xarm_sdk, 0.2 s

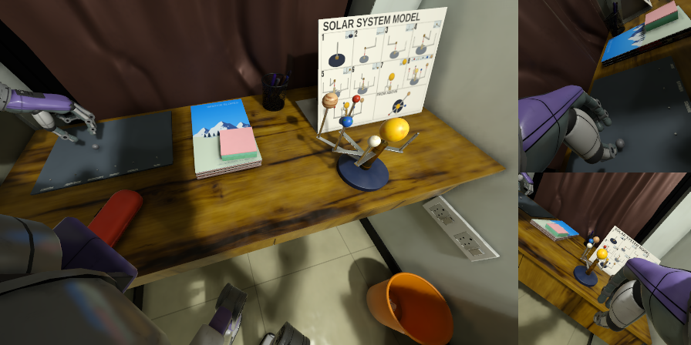R 400 -339 202, 17 20 -97, 62 74 26, 14, tips 15 32 125, 21 61 126, 4 61 126, -12 62 122. L 260 661 66, 0 0 -100, -97 23 0, 29, tips 15 -25 125, 24 -69 126, 6 -69 125, -10 -40 66. Base. Head 30 55. Camera 182 36 417, 50 29 -82, 50 -87 0
right.set_servo_cartesian([400.0, -338.9, 202.0, 165.0, 0.0, 140.1])
right.set_gripper_position(128)
right.move_thumb(15.0, 31.9, 124.8)
right.move_index(21.0, 61.3, 125.8)
right.move_middle(4.1, 61.5, 125.7)
right.move_ring(-12.4, 62.3, 121.8)
left.set_servo_cartesian([260.5, 661.5, 65.7, 179.8, -0.1, -103.1])
left.set_gripper_position(253)
left.move_thumb(14.9, -25.2, 124.5)
left.move_index(23.7, -68.9, 125.8)
left.move_middle(6.4, -68.6, 125.1)
left.move_ring(-9.8, -40.1, 65.6)
base.move(0.0, 0.0, 0.0)
head.move(30.0, 55.0)

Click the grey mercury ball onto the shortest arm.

right.set_servo_cartesian([400.0, -339.0, 202.2, 165.0, 0.0, 140.0])
right.set_gripper_position(131)
right.move_thumb(15.1, 32.1, 124.7)
right.move_middle(4.1, 61.0, 125.3)
right.move_ring(-12.5, 62.6, 121.8)
left.set_servo_cartesian([260.9, 660.6, 47.8, 179.8, -0.1, -103.1])
left.set_gripper_position(254)
left.move_thumb(15.0, -24.9, 124.6)
left.move_index(23.6, -68.0, 125.3)
left.move_middle(6.5, -68.7, 124.9)
left.move_ring(-9.8, -40.1, 65.8)
base.move(0.0, -0.1, 0.0)
